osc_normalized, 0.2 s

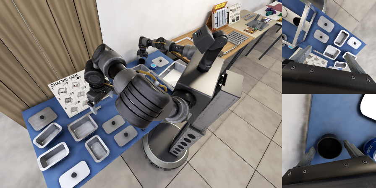R 665 -451 32, 0 0 -100, -98 -19 0, 93. L 402 422 431, 0 0 -100, 0 100 0, 110. Base. Camera 82 664 987, 27 -56 -78, -85 -51 7

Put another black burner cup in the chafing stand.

[-0.004, 0.001, -0.047, -0.012, 0.000, -0.001, -0.13, 0.000, 0.000, 0.000, 0.000, 0.000, 0.000, -1.00, 0.000, 0.000, 0.000]
